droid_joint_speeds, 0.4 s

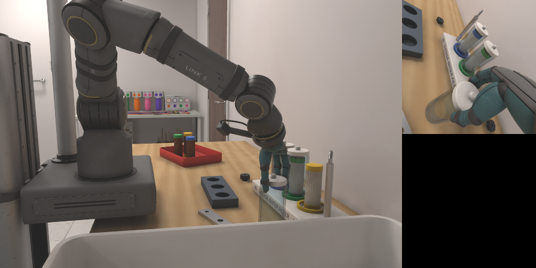R joints 94 45 65 109 -5 41 -76, 421 -178 111, 0 0 -100, 77 64 0, 50, tips 13 9 104, 20 71 105, 5 71 105. Torso joints 582. Base. Camera 144 -812 328, 18 97 -16, 98 -19 0

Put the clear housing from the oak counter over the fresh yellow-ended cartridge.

[0.05, -0.08, 0.08, -0.03, 0.05, 0.09, 0.03, 0.57, 0.001, 0.004, 0.000, 0.000, -0.007, -0.001, 0.000, -0.009, 0.000, 0.000, 0.000, 0.000, 0.000]
